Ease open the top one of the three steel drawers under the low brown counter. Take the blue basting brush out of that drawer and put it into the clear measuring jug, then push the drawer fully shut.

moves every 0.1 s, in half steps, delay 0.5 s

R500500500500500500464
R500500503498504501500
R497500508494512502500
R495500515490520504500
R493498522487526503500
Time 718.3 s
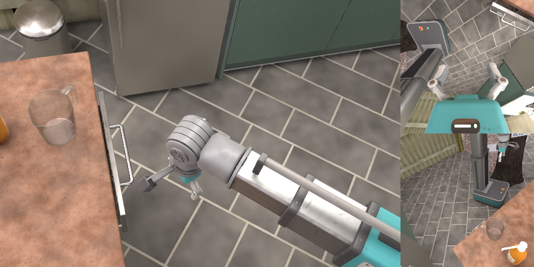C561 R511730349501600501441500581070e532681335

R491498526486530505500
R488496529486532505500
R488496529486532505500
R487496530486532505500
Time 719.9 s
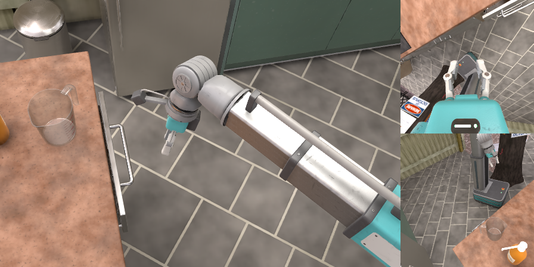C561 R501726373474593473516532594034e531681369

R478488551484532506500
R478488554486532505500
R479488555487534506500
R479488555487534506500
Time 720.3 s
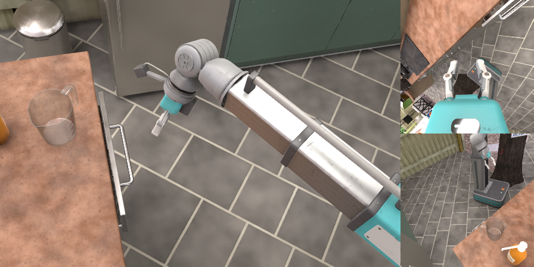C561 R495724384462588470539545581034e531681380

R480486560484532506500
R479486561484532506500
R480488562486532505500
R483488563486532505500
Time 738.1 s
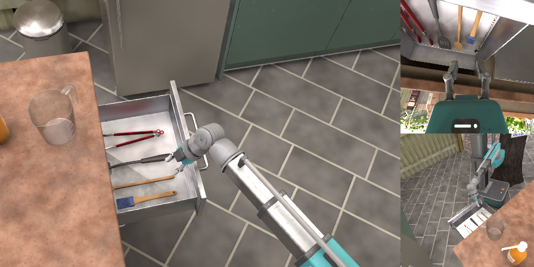C561 R505830402449585489538511408034e545788388

hold
R500504500502500493500
R501510502504500486500
R500516503504500480500
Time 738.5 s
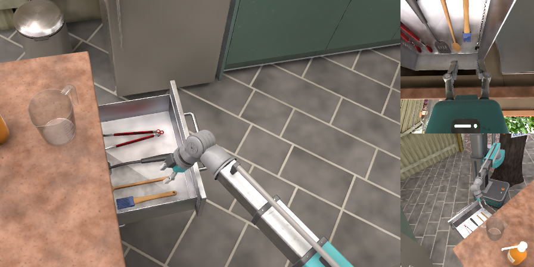C561 R502831397452587488525500403034e541788384

R501518504506500476500
R502518506508502472500
R505516506508502472500
R505512503506500471500
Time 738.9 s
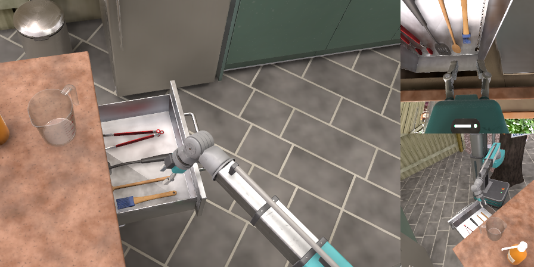C561 R502832397458590489525500403034e540788384

R505510503506500471500
R507508505506500473500
R507506505506500476500
R504502505505500482500
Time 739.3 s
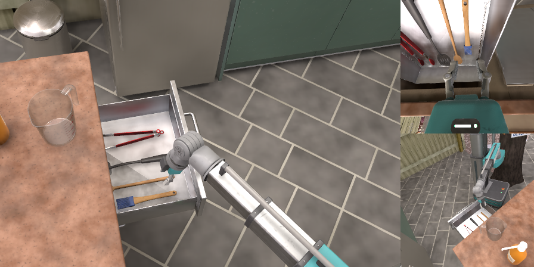C561 R502836398474596494524500403034e532788383

R501500502504500486500
hold
hold
hold
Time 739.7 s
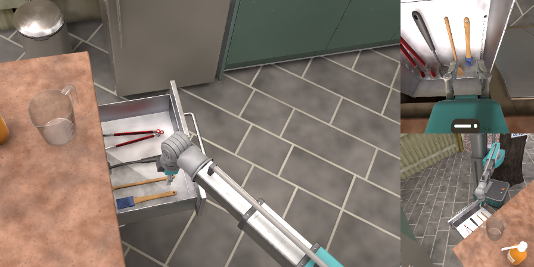C561 R504837399494600498524500403034e524788382

R501502502
R501512502e500512500
R500526500e499526498
R500540500e499538498
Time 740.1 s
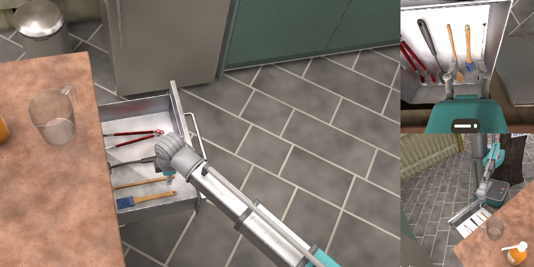C561 R504837399500600500524500403034e522788382

R500550500e499544498
R500558500e499544498
R500556500e499544498
R500556500e499544498
R500558500e499544498
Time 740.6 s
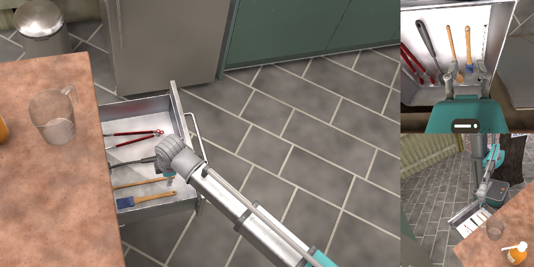C561 R504842399500600500524500403034e522794382

R500558500e499542498
R500556500e499544498
R500556500e499544498
R500556500e499544498
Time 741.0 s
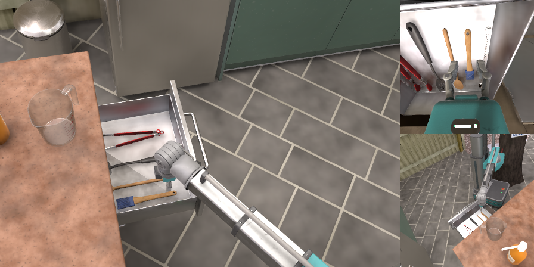C561 R504853399500600500524500403034e522804382

R500554500e499544498
R500548500e499544498
R500534500e500534500
R500516500e500516500
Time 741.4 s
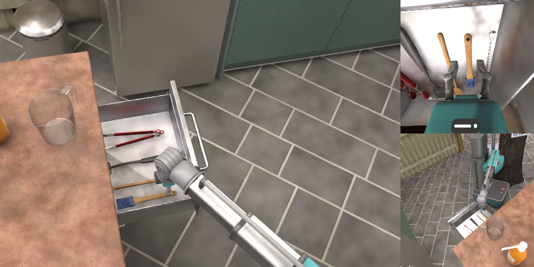C561 R504863399500600500524500403034e522814382

hold
hold
hold
hold
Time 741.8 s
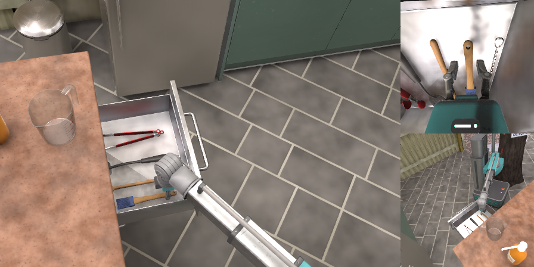C561 R504872399500600500524500403034e522823382

R500502500
R500504500
R500506500
R500508500
R500508500
R500508500
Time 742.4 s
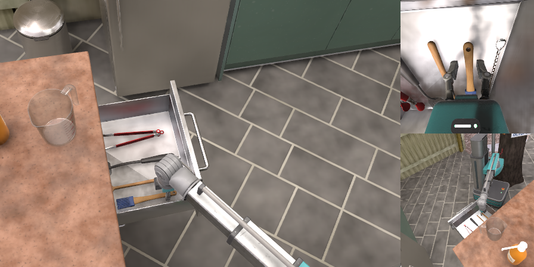C561 R504872399500600500524500403034e522823382

R500508500
R500508500
R500506500
R500500500
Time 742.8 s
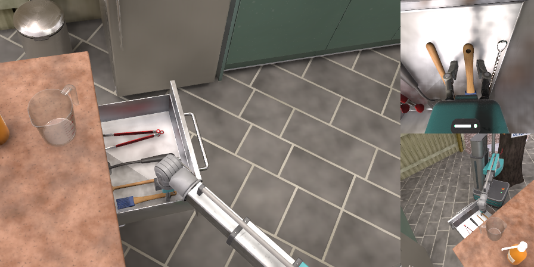C561 R504874399500600500524500403034e522825382

hold
hold
hold
hold
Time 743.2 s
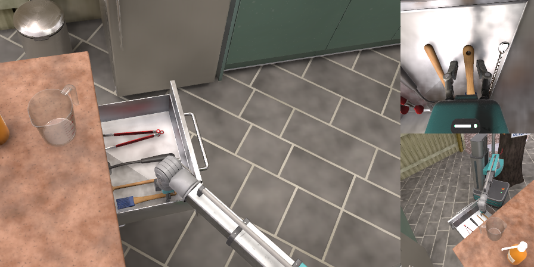C561 R504875399500600500524500403036e522827382

R500498500
hold
R500496500
hold
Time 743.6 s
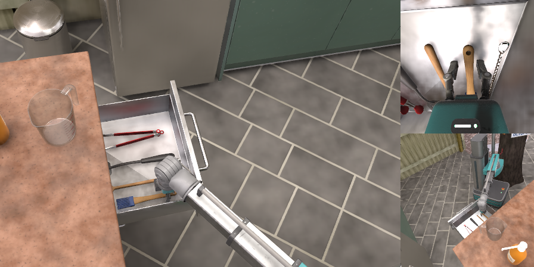C561 R504875399500600500524500403035e522826382

hold
hold
R500500500500500500466
hold
hold
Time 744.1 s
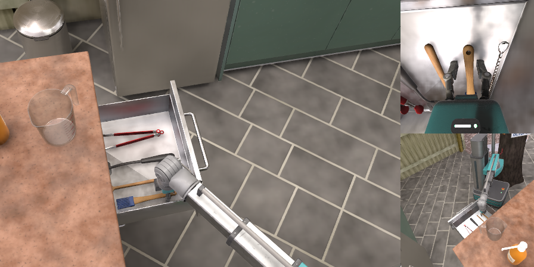C561 R504874399500600500524500403034e522826382

hold
hold
hold
hold
hold
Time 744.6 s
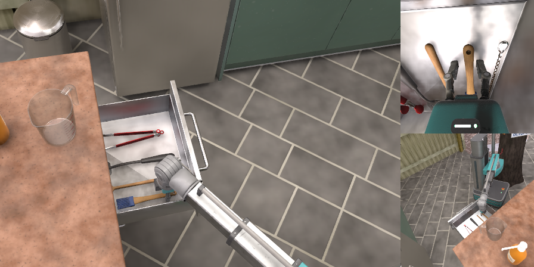C561 R504874399500600500524500403024e522826382

R504500502
R517500504
R522500504
R514500504
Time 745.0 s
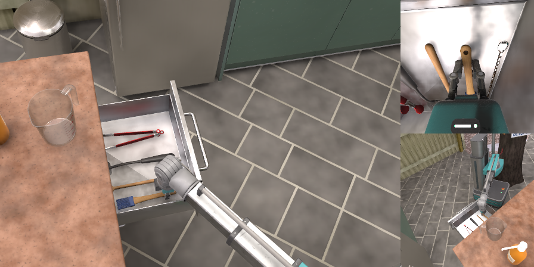C561 R504874399500600500524500403017e522826382

hold
R500500500
hold
hold
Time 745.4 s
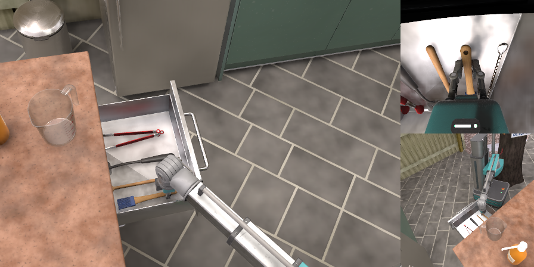C561 R507874400500600500524500403017e525826383

R500496500
R500488500e500488500
R500480500e500482500
R500474500e500476500
R500468500e500470500
R500462500e500464500
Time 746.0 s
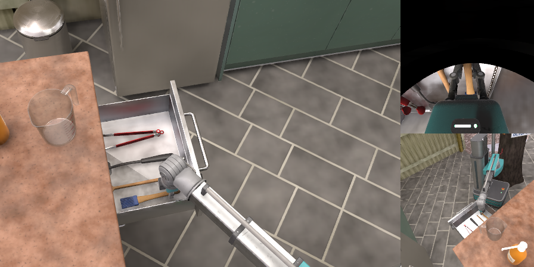C561 R507874400500600500524500403017e525825383

R500456500e500460500
R500450500e500456500
R500444500e500456500
R500442500e500456500
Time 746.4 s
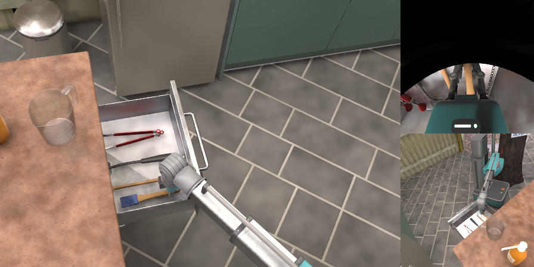C561 R507870400500600500524500403017e525820383

R500442500e500456500
R500444500e500456500
R500442500e500456500
R500444500e500456500
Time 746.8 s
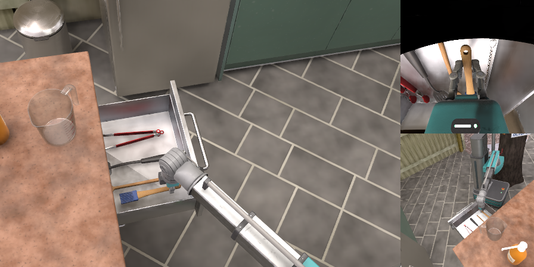C561 R507859400500600500524500403017e525810383

R499442498e500456500
R499442498e500458500
R500442500e500456500
R500440500e500456500
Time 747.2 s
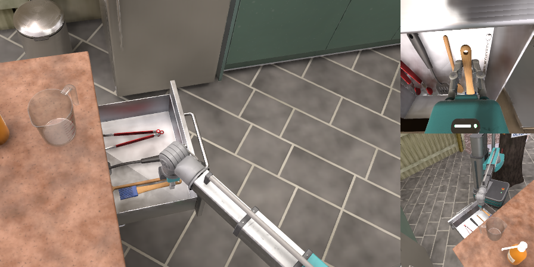C561 R507850400500600500524500403017e525800383

R500440500e500456500
R500444500e500456500
R500444500e500456500
R500442500e502456499
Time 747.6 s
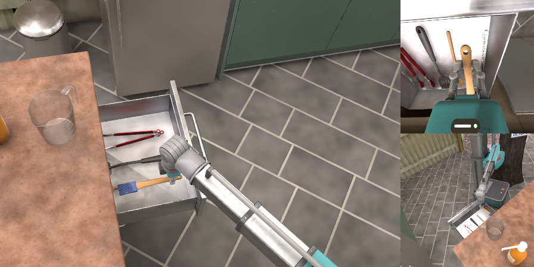C561 R507841400500600500524500403017e525790383

R500440500e502456499
R500440500e502456499
R500444500e502456499
R500442500e502456499
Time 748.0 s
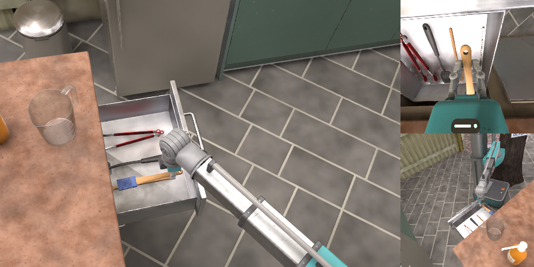C561 R507829400500600500524500403017e525780383

R500442500e502456499
R500444500e502456499
R500440500e502456499
R502442499e502456499
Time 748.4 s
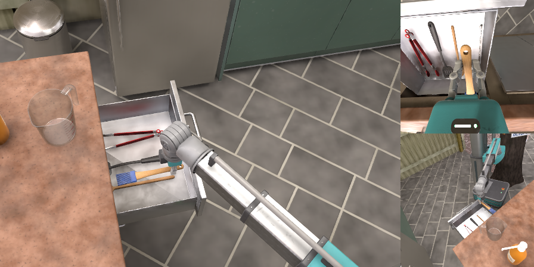C561 R507819400500600500524500403017e525770383

R502444499e502456499
R500442500e500456500
R498442501e500456500
R500444500e500456500
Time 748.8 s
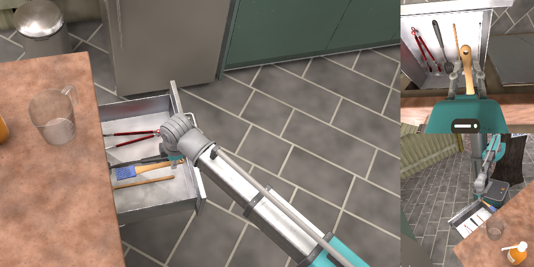C561 R507811400500600500524500403017e525760383

R500442500e500456500
R500444500e500456500
R500444500e500456500
R500442500e500456500
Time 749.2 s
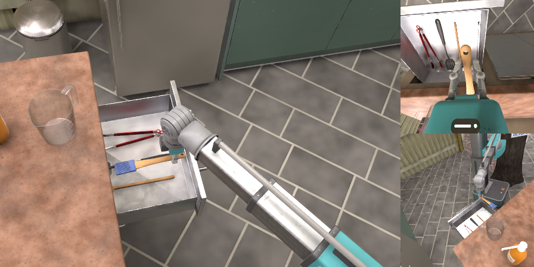C561 R507800400500600500524500403017e525750383

R500444500e500456500
R500450500e500456500
R500460500e500460500
R500470500e500470500
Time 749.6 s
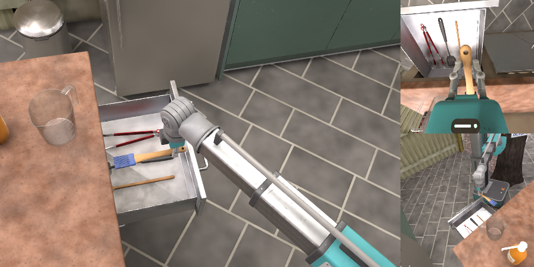C561 R507789400500600500524500403017e525740383

R500480500e500482500
R500488500e502490499
hold
hold
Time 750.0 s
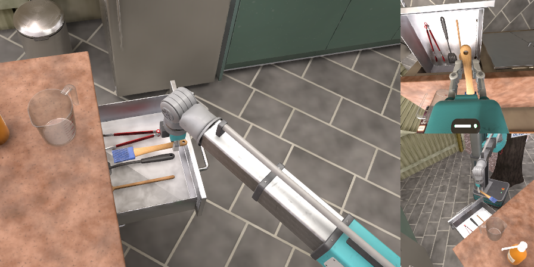C561 R507780400500600500524500403017e525731383

hold
R498500507506496498500
R496498517515492492500
R492498528523488490500
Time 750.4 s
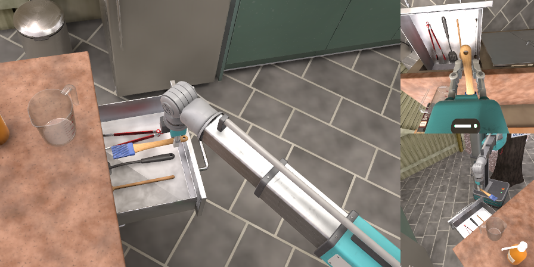C561 R507777400500600500524500403017e525728383

R491494535528486489500
R489490539531484486500
R486486539532484485500
R483482539532482485500
R482480537531482486500
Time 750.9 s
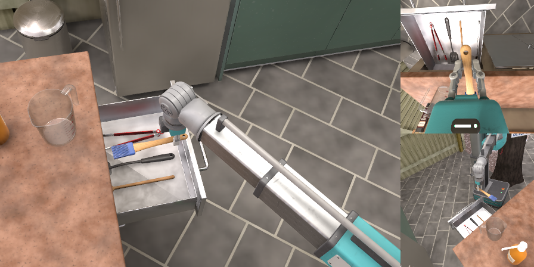C561 R507777403503600507528506404017e522728382

R481476536531484486500
R478472535531484486500
R475468535532484485500
R474466534532482485500
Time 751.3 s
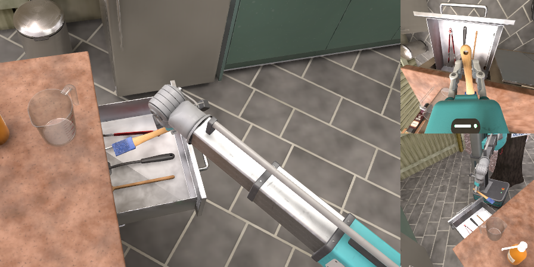C561 R504774411511595531541524412017e516728379

R470464529531482486500
R467460526531484486500
R464458526532484485500
R463456524532482485500
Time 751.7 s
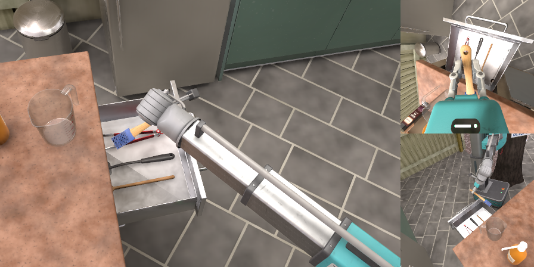C561 R499769419516583553555537425017e510728377

R460454521532482485500
R459450517532482485500
R457450514532484488500
R454448511532484488500
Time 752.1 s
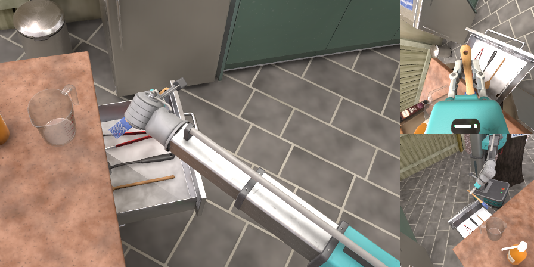C561 R493761426516567573568546443017e503728374

R451448508532482485500
R447448504532482485500
R442448497531484486500
R434448491531484486500
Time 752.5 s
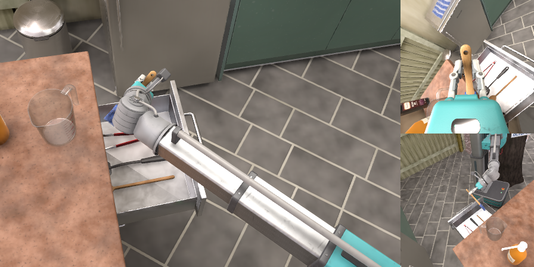C561 R484750430512546588580548464017e497728372

R422454481526486488500
R414464471521488490500
R410474467516492494500
R412484466510494496500
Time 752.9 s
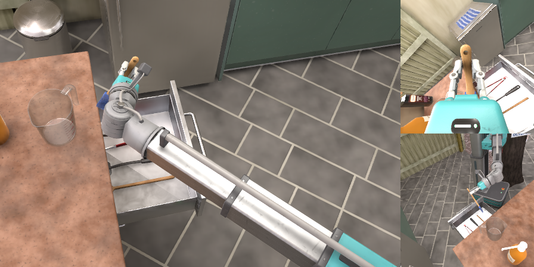C561 R471738431503521598589544488017e490728369

R414490466506496498500
R419492465506498498500
R437494473504498499500
R456496480
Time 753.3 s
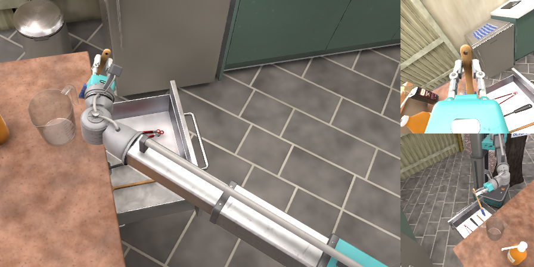C561 R455731427495506600592538502017e476728364

R478496490
hold
hold
hold
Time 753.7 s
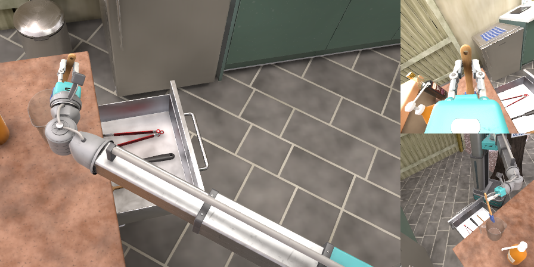C561 R435728419493501600593536506017e461728358

hold
R500500500
R500506500e500508500
R500518500e500520500
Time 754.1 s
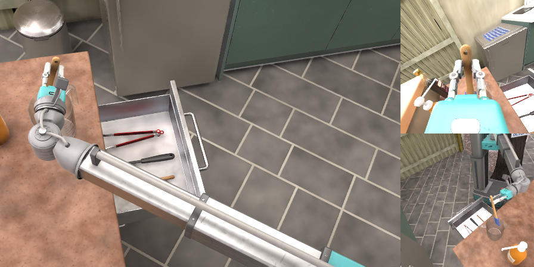C561 R432728418493500600593536507017e458728357

R500532500e500532500
R500542500502500499500e501540502
R500552500e501544502
R500556500e500544500
R500552500e500544500
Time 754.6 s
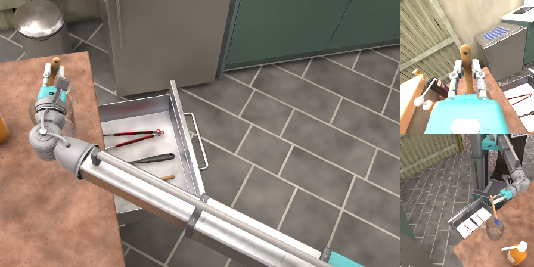C561 R433731418493500600593536507017e458730357

R500552500e500544500
R500550500e500544500
R500550500e500542500
R500550500e501544502
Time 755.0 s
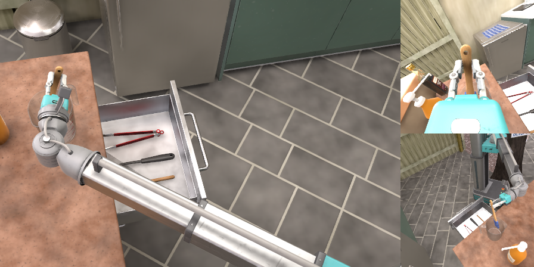C561 R432740418493501600593536506017e458739357

R500548500e501544502
R500548500e500544500
R500550500e500544500
R500548500e500544500
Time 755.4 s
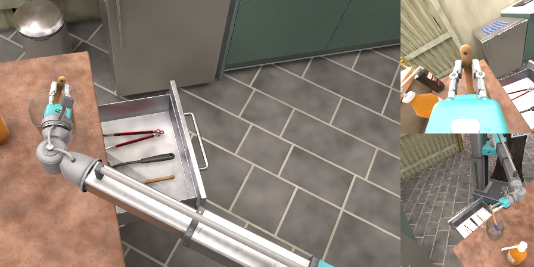C561 R432750418493502600593536506017e458749357

R500540500e502544499
R500526500e502534499
R500512500
hold
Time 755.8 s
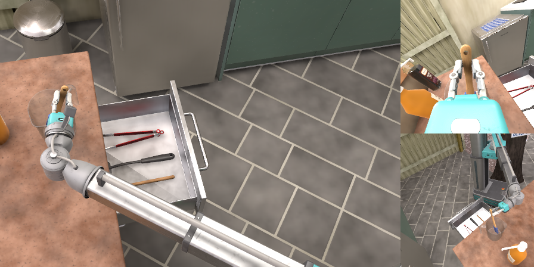C561 R432761418493502600593536506017e458759357

hold
hold
hold
hold
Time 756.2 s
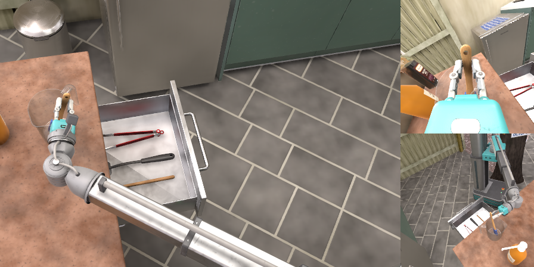C561 R432766418493500600593536507017e458766357

hold
R502502499
R502504499
R500506500
R500506500
R500508500
R500508500
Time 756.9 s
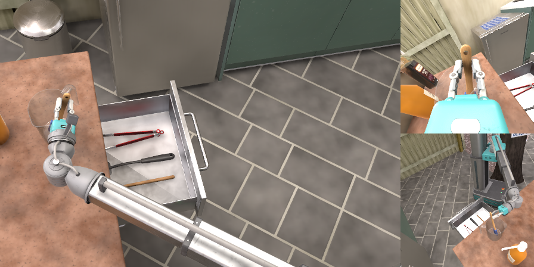C561 R432766418493500600593536507017e458766357

R500510500
R500500500e500498500
hold
hold
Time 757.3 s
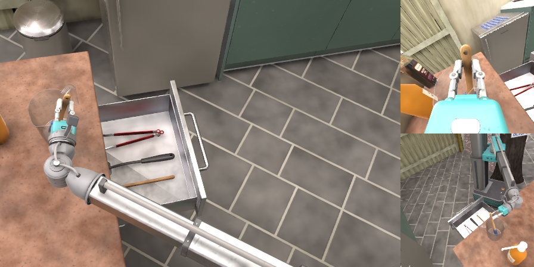C561 R433768418493500600593536507017e458768357

hold
hold
R500500500500500500539
hold
